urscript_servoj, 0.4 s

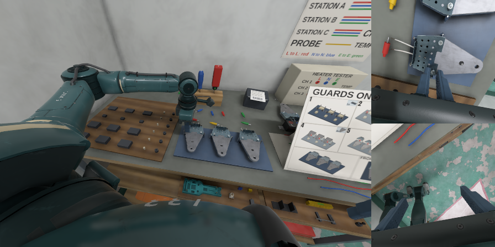R joints 67 77 -58 126 91 -100 48, 346 -319 110, 0 0 -100, 0 -100 0, 110. L joints 89 52 -93 108 87 -86 -15, 444 223 58, 2 0 -100, -94 -33 -2, 14. Torso joints 364. Base. Head 29 43. Camera 102 41 447, 64 36 -68, 49 -87 0
servoj([1.1638, 1.3393, -1.0181, 2.2074, 1.5887, -1.7489, 0.8456]) # right
rq_move(0) # right
servoj([1.5563, 0.9076, -1.6243, 1.8876, 1.5258, -1.4983, -0.2539]) # left
rq_move(223) # left
set_torso([0.364])
set_base([0.000, 0.000, 0.0000])
set_head([0.5132, 0.7508])

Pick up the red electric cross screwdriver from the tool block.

servoj([1.6400, 0.8940, -1.5767, 1.8535, 1.5961, -1.5705, -0.1748]) # left
rq_move(134) # left
